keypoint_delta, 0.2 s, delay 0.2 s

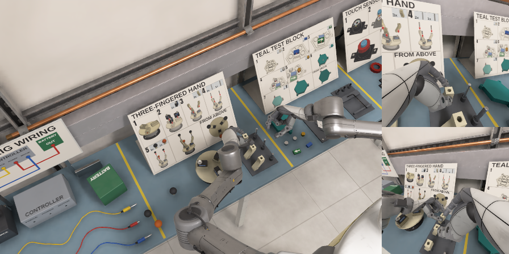R 254 1213 715, -52 77 -37, -58 0 81, 17, tips 15 27 134, 16 74 135, 7 47 80, -11 43 71. L 154 1338 758, 56 77 31, 49 0 -87, 4, tips 16 -35 134, 24 -64 136, 6 -47 78, -11 -44 69. Camera 1407, -4 85 52, 100 5 0

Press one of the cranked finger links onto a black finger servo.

R500500500503500497497500504t500500500i500500500m500500500r500500500 L500488502498500504503500496t506457477i502541474m501500495r500500495
